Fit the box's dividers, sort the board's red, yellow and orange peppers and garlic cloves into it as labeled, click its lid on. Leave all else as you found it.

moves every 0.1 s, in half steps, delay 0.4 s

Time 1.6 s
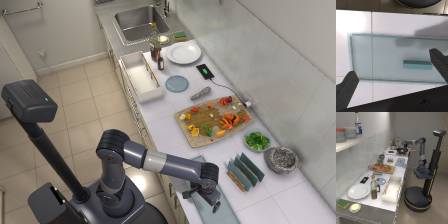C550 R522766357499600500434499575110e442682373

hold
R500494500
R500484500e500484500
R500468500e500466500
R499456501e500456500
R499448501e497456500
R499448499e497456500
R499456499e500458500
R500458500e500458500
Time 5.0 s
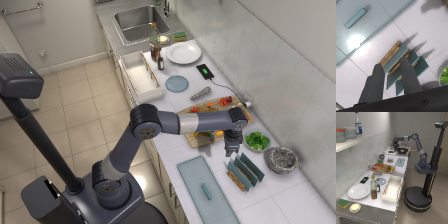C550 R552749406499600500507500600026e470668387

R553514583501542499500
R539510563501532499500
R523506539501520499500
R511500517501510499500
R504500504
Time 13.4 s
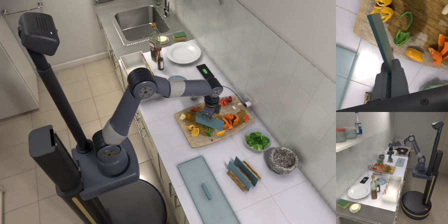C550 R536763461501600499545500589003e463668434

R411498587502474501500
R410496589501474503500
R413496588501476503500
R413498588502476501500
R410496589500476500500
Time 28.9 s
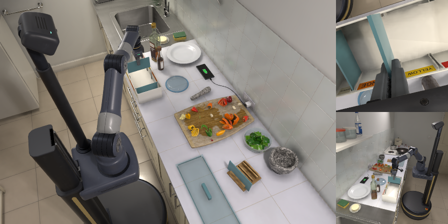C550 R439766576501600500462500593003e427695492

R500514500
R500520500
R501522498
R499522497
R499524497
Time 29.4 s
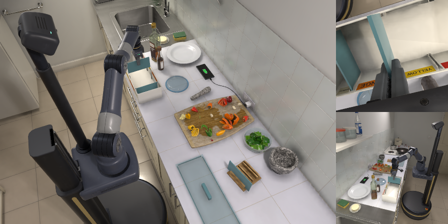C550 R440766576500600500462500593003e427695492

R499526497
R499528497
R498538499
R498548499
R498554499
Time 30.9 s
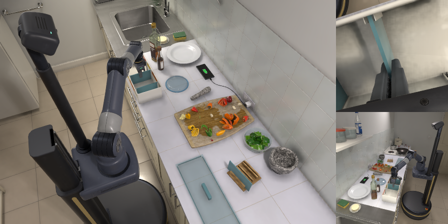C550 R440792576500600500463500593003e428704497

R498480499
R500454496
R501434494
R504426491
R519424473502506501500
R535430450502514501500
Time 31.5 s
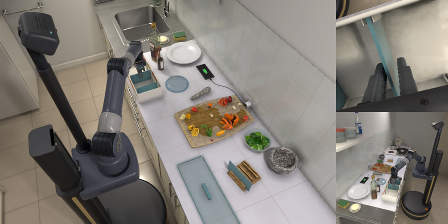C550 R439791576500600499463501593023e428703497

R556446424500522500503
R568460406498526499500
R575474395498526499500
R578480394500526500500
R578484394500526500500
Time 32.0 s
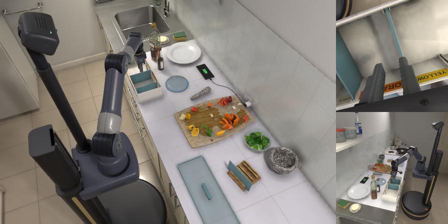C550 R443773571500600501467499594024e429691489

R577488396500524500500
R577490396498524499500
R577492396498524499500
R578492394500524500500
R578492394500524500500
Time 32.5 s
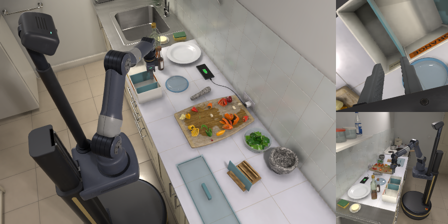C550 R464766544500600501491499600027e436673470

R575492395498524499500
R578494394498524499500
R577494396498522499500
R578492394498522499500
R576492394500524500500
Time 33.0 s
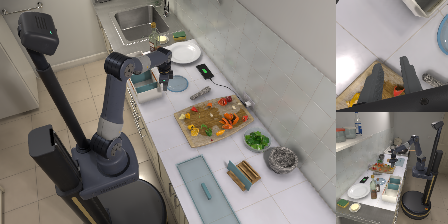C550 R485764516500600501514499599027e441665453

R578492393500524500500
R577492396498522499500
R579492397499522497500
R579492397499524497500
R577492396498526499500
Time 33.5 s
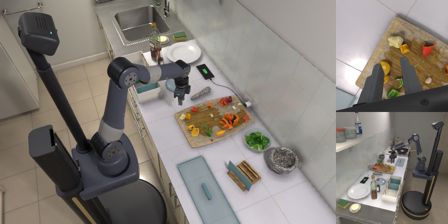C550 R506762488500600501536500593027e447662441

R577494396498524499500
R577494396500524500500
R576494398500524500500
R580496395498524499500
R578498394498524499500
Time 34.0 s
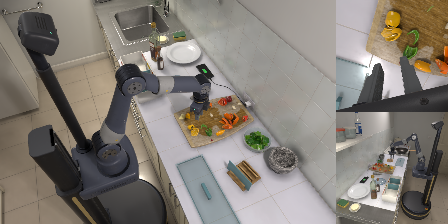C550 R527760460500600500556500583027e455664432

R576498398498522499500
R572500403499522497500
R562502414501522498500
R546500437500516500500
R529500458498510499500
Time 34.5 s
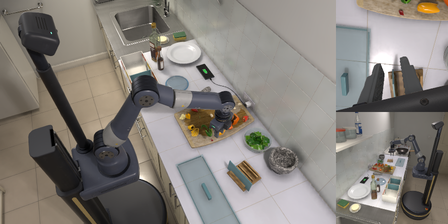C550 R550759429500600500574500567027e472673420

R513500480
hold
hold
hold
R503512488500500500497
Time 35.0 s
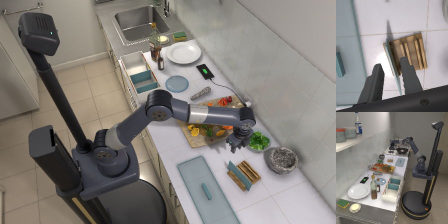C550 R563760412500600500583500556027e480680414

R510530474
R515552456
R517564446
R518570449
R515570461
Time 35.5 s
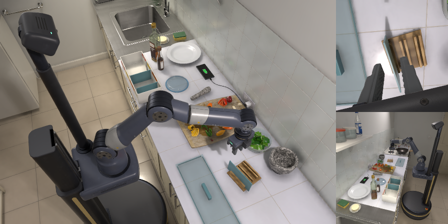C550 R564762409500600500583500555024e482682413

R509566475
R502564486
R500552496
R498540499
R497522501
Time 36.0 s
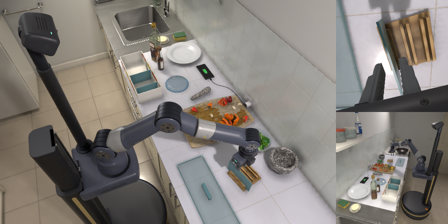C550 R569780398500600500583500555024e490692407

hold
hold
R498498499500500500476
hold
hold
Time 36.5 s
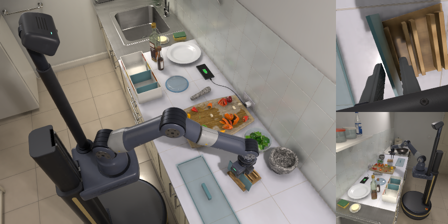C550 R569791397500600500583500555024e493696407

hold
hold
hold
hold
hold
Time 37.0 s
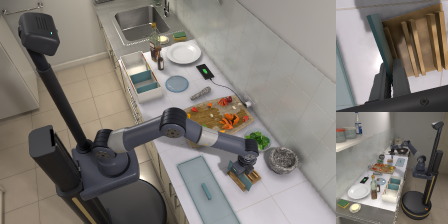C550 R569791396500600500583500555004e493696407

R497480501
R497462501
R498444499
R496434498
R496418498
R496412500500496500500
R497428501500480500500
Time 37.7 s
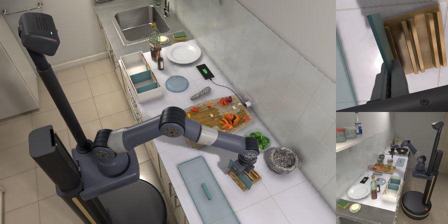C550 R569786397500600500583500555003e491693407

R497450501500458500500
R498476499500430500500
R498490499500410500500
R498498499498400499500
R498500499498400499500
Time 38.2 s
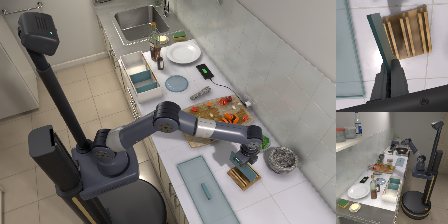C550 R569767397500600500580500561003e487688407

R497502501498406499500
R497502501499420502500
R498500499499440502500
R498500499500460500500
R498500499501480498500
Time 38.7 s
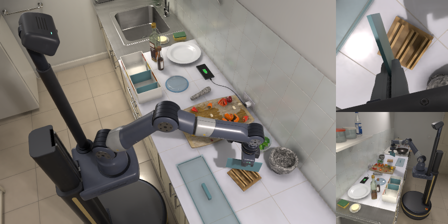C550 R569765397501600500511500599003e486687407

hold
hold
R496496500500500500500 B500501500
B500507500
R497498501 B500520500
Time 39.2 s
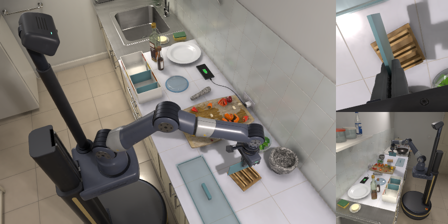C550 R569765397500600500463500593003e487687407

B500534500
R495496506498500499500 B500546499
R497496503 B500554499
B500559500
B500561500
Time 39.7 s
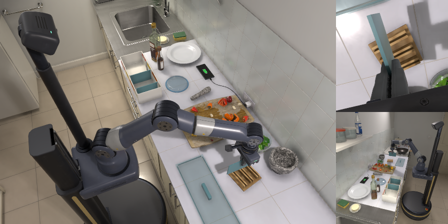C550 R568765399500600501463499593003e485687411

B500557500
B500552500
B500544500
B500531500
B500517500
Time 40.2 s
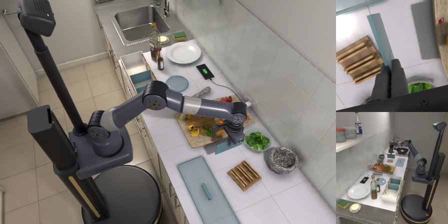C550 R557765427500600500463500593003e474687438

hold
hold
hold
hold
hold
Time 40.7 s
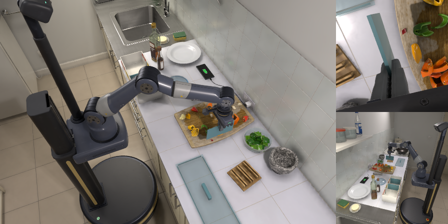C550 R550765446501600500463500593003e467687457

hold
hold
R485496515
R469494536
R449490561
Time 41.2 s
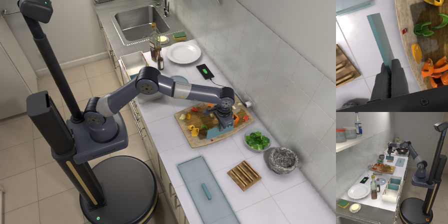C550 R550765446500600500463500593003e467687457

R435490578
R424490593
R417494603
R414498604
R414500604
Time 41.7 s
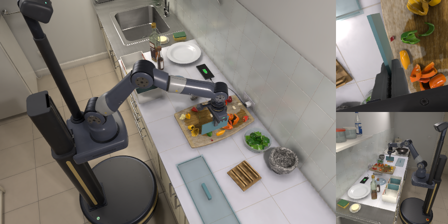C550 R542764455501600500463500593003e462681460

R417500603
R416502605
R418502601
R418502601
R418500601
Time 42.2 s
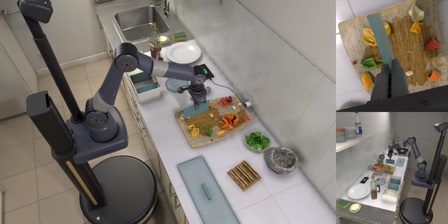C550 R521764483501600499463501593003e446668471

R417500603
R417498603
R416498605
R419496604
R419496604
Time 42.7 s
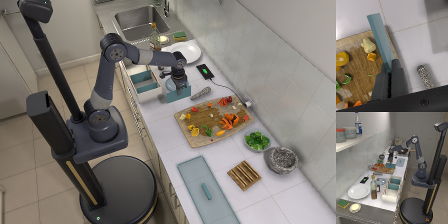C550 R498764511501600499463501593003e432662480

R419494604
R420496602503500503500
R420496602
R420496602
R418498606
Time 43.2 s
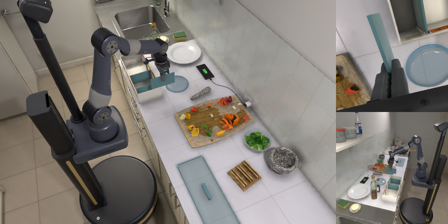C550 R474764543501600499463502593003e422661491

R418500606
R419500604
R420502602
R426506594
R434508585
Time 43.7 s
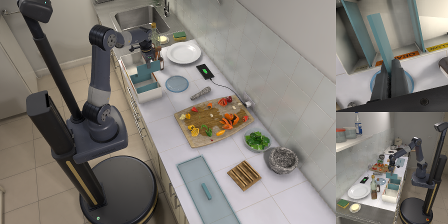C550 R454763568500600499463501593003e418663501

R449508565
R469506541
R486500518
R496498505
hold
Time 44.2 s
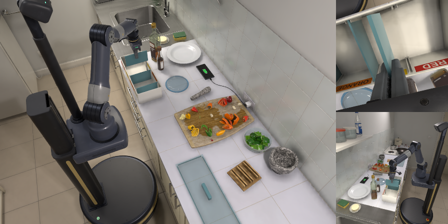C550 R434765593500600499463501593003e412671517

hold
hold
hold
R502498496
R502498495
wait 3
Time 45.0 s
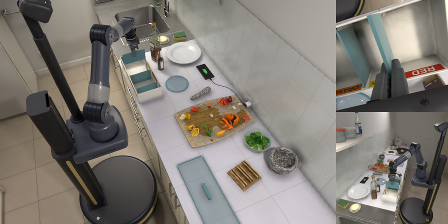C550 R431766597500600500463500593003e411674521

R501508498
R501516498
R501520498
R501520498
R501522498
R499522497
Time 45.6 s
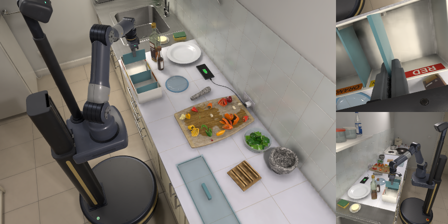C550 R431766597500600500463500593003e411674521

R499524497
R498530499
R501540498501498498500
R501548498
R501552498
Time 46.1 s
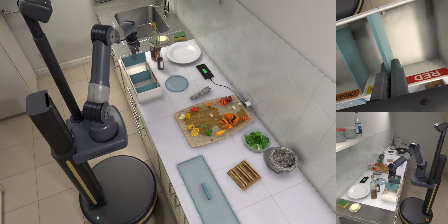C550 R432773597500600500463500593003e412675523

R501550498500500500500
R501538498
R499526497
R499520497
R499518497
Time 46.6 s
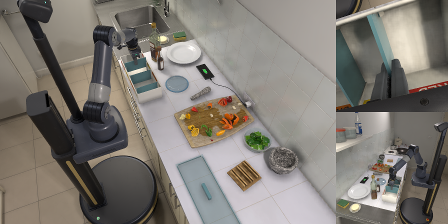C550 R432786597500600500462500593003e413680528

R499510497
hold
hold
R499504497500500500521
R499500497
